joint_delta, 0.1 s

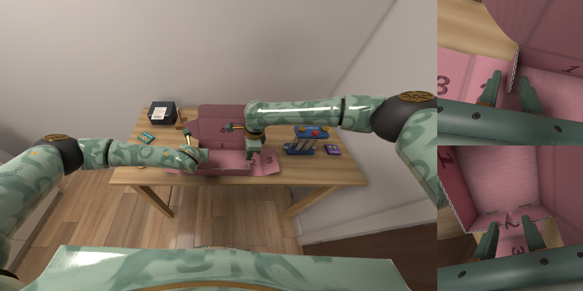R joints 88 22 -110 87 106 -80 -2, 479 -105 893, 1 -1 -100, 100 4 1, 38. L joints 67 29 -102 104 42 -86 121, 495 105 863, 64 0 -77, 1 -100 0, 30. Torso joints 380. Base. Head 2 53. Camera 124 3 1409, 60 2 -80, 4 -100 0

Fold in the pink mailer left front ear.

R492498499490499503493501 L516529505580540452486479 B500500500
